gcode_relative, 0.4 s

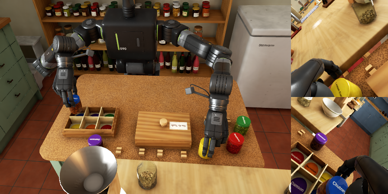R 561 -165 987, 0 0 -100, 100 10 0, 45, tips 15 13 124, 24 74 125, 6 74 125, -10 42 56, -22 42 51. L 692 374 922, 0 0 -100, -99 11 0, 73, tips 15 -3 124, 24 -91 125, 6 -91 125, -10 -40 66, -21 -39 60. Base. Camera 1209 225 1590, -75 -10 -66, -11 99 -3

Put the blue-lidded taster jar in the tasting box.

T1 G91 G1 X-5.4 Y-1.0 Z-4.4 A0.0 B0.0 C0.0 S30.4
